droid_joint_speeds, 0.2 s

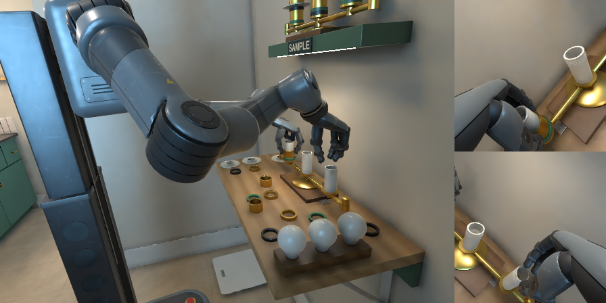R joints 16 53 -34 116 26 -67 48, 562 -231 161, -1 0 -100, 100 5 -1, 21, tips 17 28 124, 25 66 125, 6 65 125, -13 40 67. L joints 30 26 -49 91 18 -59 36, 605 37 92, 1 0 -100, -93 37 -1, 35, tips 17 -20 124, 26 -71 125, 6 -71 125, -14 -43 56. Torso joints 777. Base. Camera 124 -769 421, 27 91 -33, 95 -31 -9

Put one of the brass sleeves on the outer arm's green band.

[-0.01, 0.01, 0.00, 0.02, -0.01, 0.00, 0.01, 0.79, 0.000, 0.000, 0.000, 0.000, 0.000, 0.000, 0.000, 0.000, 0.000, 0.000, 0.000, 0.000, 0.05, 0.07, 0.09, 0.26, 0.09, -0.25, -0.01, 0.65, -0.005, 0.040, 0.005, 0.000, -0.026, 0.003, 0.000, -0.024, 0.005, 0.000, 0.000, 0.000, 0.000, 0.000, 0.000, 0.00]
